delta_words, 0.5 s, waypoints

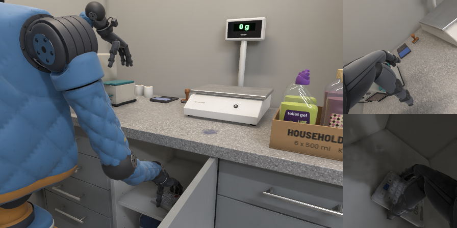R -15 632 936, -2 100 6, 61 -3 79, 96, tips 17 -12 122, 28 100 125, 6 100 124, -17 100 122. L -219 48 1035, 0 100 0, -49 0 -87, 96, tips 17 13 122, 29 -106 123, 6 -107 125, -18 -107 121. Camera 1173, 0 25 97, 100 -1 0

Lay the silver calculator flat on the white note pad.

R left 1 down 2 near 1 ccw 1t500498500i500500499m500501500r500501500 L right 0 tipaway 0
